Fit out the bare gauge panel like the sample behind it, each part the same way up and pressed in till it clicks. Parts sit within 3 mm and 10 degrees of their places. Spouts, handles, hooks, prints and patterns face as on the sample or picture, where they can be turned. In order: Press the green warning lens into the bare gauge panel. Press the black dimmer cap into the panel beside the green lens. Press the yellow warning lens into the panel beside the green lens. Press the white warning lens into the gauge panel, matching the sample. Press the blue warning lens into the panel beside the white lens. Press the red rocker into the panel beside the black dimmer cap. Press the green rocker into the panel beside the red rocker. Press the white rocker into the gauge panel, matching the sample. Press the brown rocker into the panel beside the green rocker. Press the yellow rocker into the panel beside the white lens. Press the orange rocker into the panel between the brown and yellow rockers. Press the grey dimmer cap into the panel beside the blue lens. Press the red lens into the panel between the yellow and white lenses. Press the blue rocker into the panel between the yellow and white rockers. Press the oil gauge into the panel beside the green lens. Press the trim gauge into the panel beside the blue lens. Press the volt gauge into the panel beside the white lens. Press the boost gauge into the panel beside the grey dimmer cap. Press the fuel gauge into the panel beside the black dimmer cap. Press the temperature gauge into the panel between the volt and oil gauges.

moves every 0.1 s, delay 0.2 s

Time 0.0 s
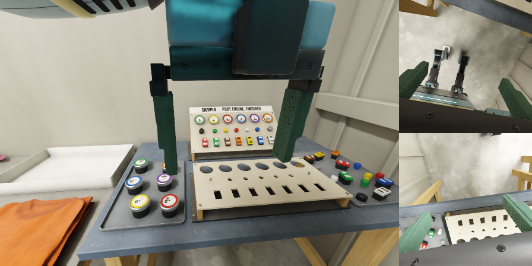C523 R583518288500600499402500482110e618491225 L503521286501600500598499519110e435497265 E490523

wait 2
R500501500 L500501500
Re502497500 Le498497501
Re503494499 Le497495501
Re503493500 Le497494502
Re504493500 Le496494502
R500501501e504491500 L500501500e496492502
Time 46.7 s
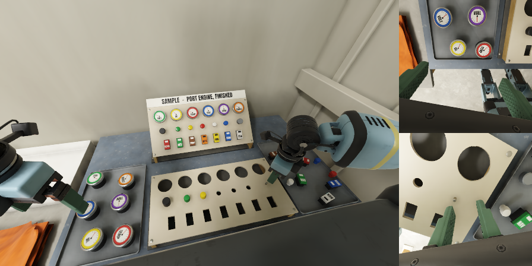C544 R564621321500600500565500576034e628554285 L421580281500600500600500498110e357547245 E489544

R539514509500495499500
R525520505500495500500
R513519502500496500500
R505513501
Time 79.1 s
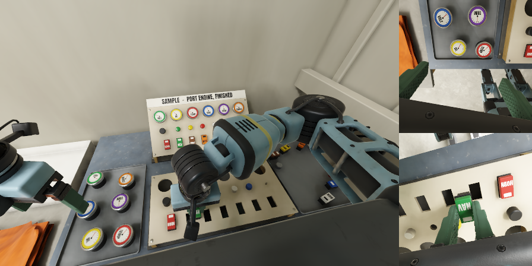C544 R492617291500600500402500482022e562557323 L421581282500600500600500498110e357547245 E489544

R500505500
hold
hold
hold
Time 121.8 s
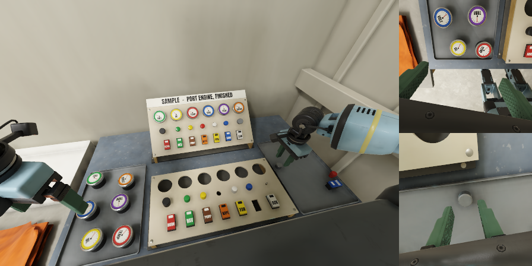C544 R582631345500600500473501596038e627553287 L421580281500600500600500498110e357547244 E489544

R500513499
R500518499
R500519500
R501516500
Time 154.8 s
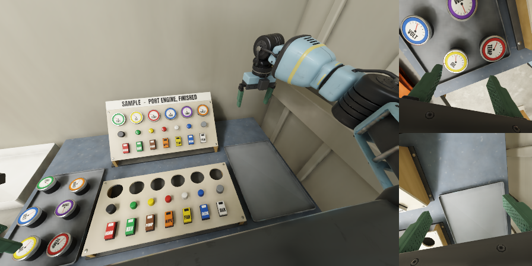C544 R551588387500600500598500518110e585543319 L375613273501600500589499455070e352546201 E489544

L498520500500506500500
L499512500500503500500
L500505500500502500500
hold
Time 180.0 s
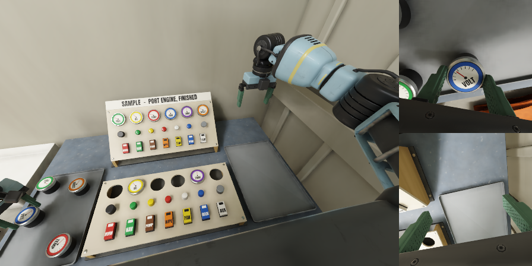C544 R551588387500600500598500518110e585543318 L356629293500600500476500403056e351549220 E489544

L525466506499490500500
L541479510499487500500e501491515
L549490512499486500500
L551496513500486500500
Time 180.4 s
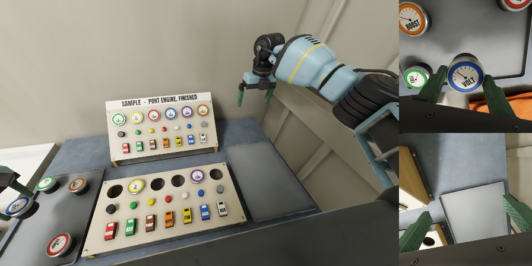C544 R551588387500600500598500518110e585543319 L364614295500600500487500401056e351547219 E489544

L551500512500486500500
L551500512500486500500
L551500512500486500500e510494537
L551500512500486500500
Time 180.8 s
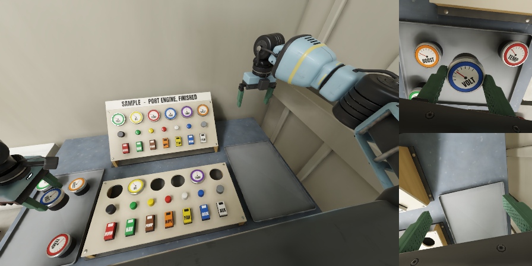C544 R551588387500600500598500518110e585543318 L387612301500600500509500400056e353544231 E489544

L551500513500486500500
L551500513500486500500
L551500512500486500500e522497541
L551499512500486499500e525496540
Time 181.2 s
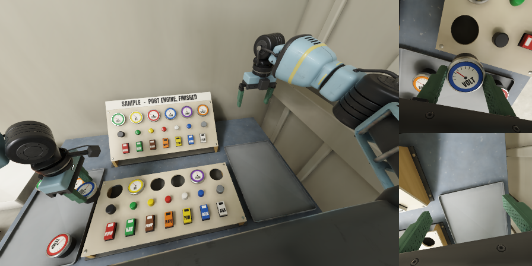C544 R551588387500600500598500518110e585543318 L409612306499600500529500404056e358543248 E489544

L550500513500486500500e528497540
L550501513500486500500e532500539
L551500513500486500500e534500537
L551499513500486500500e537500534
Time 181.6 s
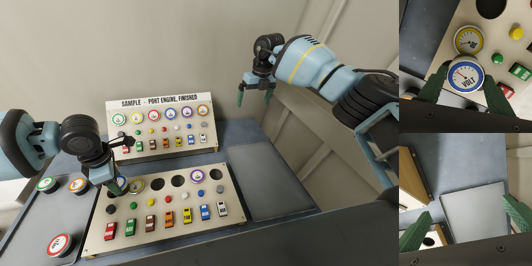C544 R551588387500600500598500518110e585543318 L432612312499600500549500413056e369541266 E489544

L551501512500486500500e539502532
L550499513501487500500e541501529
L548502512500487500500e541503526
L545503512500486500500e540504522
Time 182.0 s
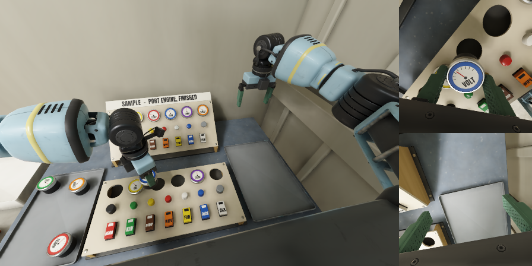C544 R551588387500600500598500518110e585543318 L455612318499600500566500425056e386542282 E489544

L536508509500487500500e533506515
L525511506501490500500e523507510
L512510504501493499500e512506505
L503509501500496499500
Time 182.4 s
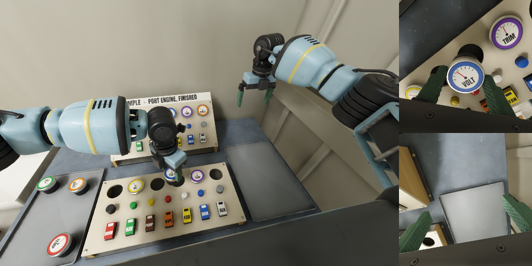C544 R551588387500600500598500518110e585543318 L473615323499600499580500439056e403544292 E489544

L500503501500498500500
hold
hold
hold
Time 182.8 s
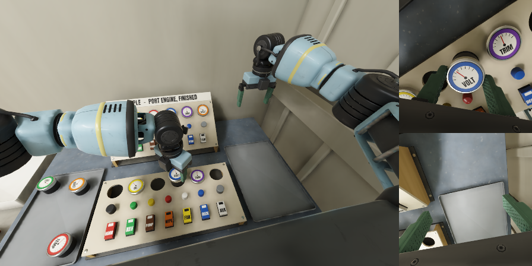C544 R551588387500600500598500518110e585543318 L475618323500600499583500444056e406546293 E489544

L500501501500499500500
L500503502500498500500
L500505501500498500500
L500507500
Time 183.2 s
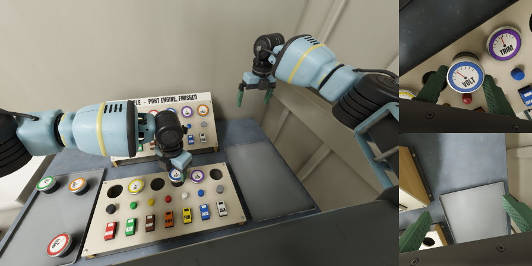C544 R551588387500600500598500518110e585543318 L475618324500600499584500445056e406546293 E489544

L500511500
L500515500
L500517500
L501517500
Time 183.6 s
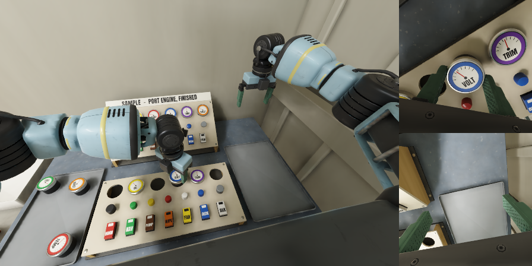C544 R551588387500600500598500518110e585543319 L475622324500600499584500446056e407548293 E489544

L500517500
L500517500
L500518500
L500518500
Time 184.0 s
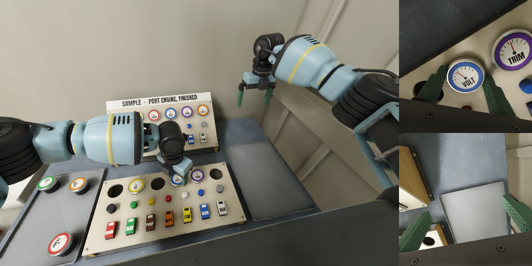C544 R551588387500600500598500518110e585543319 L475627324500600500584500446057e408552294 E489544

hold
hold
L499507500
L499500499
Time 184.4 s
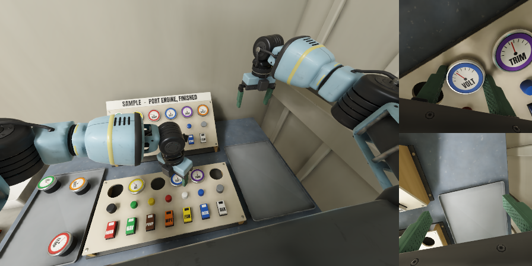C544 R551589387500600500598500518110e585544319 L475628324499600500584500446057e408552294 E489544

L499498499
hold
hold
hold
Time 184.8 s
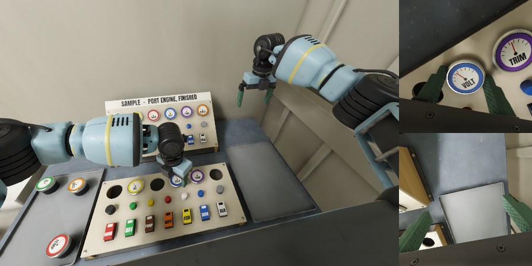C544 R551588387500600500598500518110e585543318 L475627323499600500584500446056e407552293 E489544

L500500500500500500500
hold
hold
hold
L499500500500500500511
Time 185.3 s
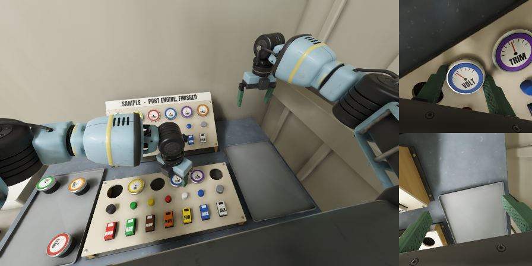C544 R551588387500600500598500518110e585543318 L475628324499600500584501446056e407552293 E489544

hold
hold
hold
L501500499
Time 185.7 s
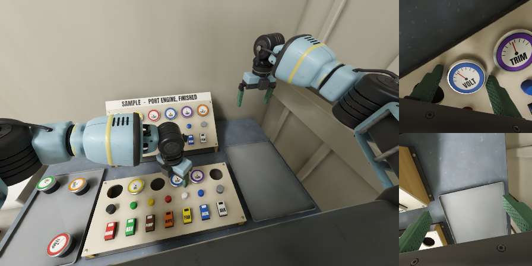C544 R551588387500600500598500518110e585543318 L475628324499600500584501446067e407552293 E489544

L499492499
L495483500500499499503
L480482500
L464487499500498500500
L454493498499498500500
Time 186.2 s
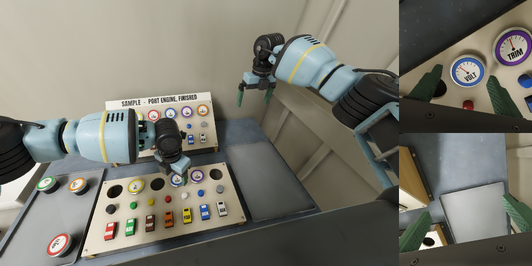C544 R551588387500600500598500518110e585543318 L473623323500600500585500447070e405550293 E489544

L450498498499498500500e462494479
L448500498500498500500e462495477
L448500498500498500500e464497475
L449501499500498500500e467499473
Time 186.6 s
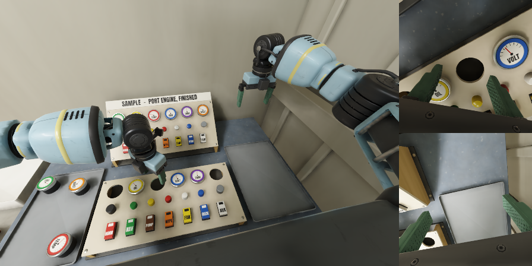C544 R551588387500600500598500518110e585543318 L452620323500600500586500449070e390547285 E489544

L449500499500498500500e470498472
L448501498500498500500e473499472
L448501498500498500500
L449500500500498500500
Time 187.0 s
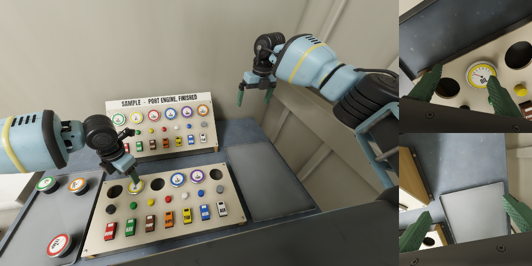C544 R551588387500600500598500518110e585543318 L429620322501600500588500452070e375546273 E489544

L449501499500498501500
L448501499500498501500
L448500499500498500500e486498476
L449502499500498500500e488498479
